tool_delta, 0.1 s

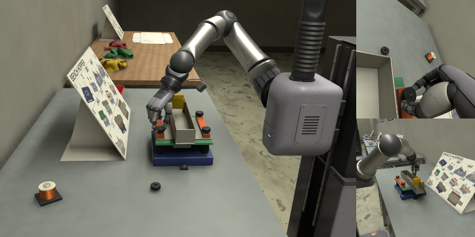R -38 411 925, 0 100 1, -68 1 -73, 11, tips 14 23 104, 12 56 105, 6 37 54, -8 34 48. Base. Camera 522, 1 38 92, 100 -4 0

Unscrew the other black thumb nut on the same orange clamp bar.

R498501500499500442489t500518494i504481494m500501499r500500500 B500500500
